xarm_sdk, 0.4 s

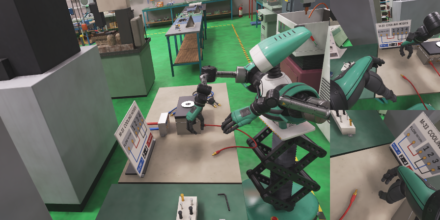R 507 59 152, -20 1 -98, 96 21 -19, 28, tips 15 25 124, 24 68 125, 6 68 125, -10 40 66, -21 39 59. L 370 250 266, -1 -51 -86, -100 4 -1, 96, tips 15 12 123, 21 -106 124, 4 -106 125, -13 -107 122, -28 -104 102. Base. Camera 733 1192 880, -5 -89 -45, -98 13 -14
right.set_servo_cartesian([507.0, 59.2, 152.3, -169.0, -3.0, 101.6])
right.set_gripper_position(245)
right.move_thumb(15.3, 25.3, 124.2)
right.move_index(23.9, 67.9, 125.2)
right.move_middle(6.4, 68.1, 125.1)
right.move_ring(-9.8, 40.1, 66.1)
right.move_little(-21.1, 39.0, 59.3)
left.set_servo_cartesian([369.7, 250.2, 265.6, -179.6, -30.5, -92.5])
left.set_gripper_position(850)
left.move_thumb(15.0, 12.0, 123.1)
left.move_index(21.1, -105.7, 124.2)
left.move_middle(4.0, -106.2, 125.3)
left.move_ring(-12.5, -106.9, 121.5)
left.move_little(-28.1, -104.4, 102.2)
base.move(0.0, 0.0, 0.0)

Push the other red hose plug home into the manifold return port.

right.set_servo_cartesian([495.6, 70.3, 141.3, -170.7, -3.8, 119.4])
right.move_thumb(15.4, 25.3, 124.1)
right.move_index(23.9, 68.0, 125.2)
right.move_middle(6.6, 67.3, 125.1)
right.move_ring(-9.9, 40.2, 65.8)
right.move_little(-20.8, 38.9, 59.4)
base.move(0.1, -0.2, 0.0)
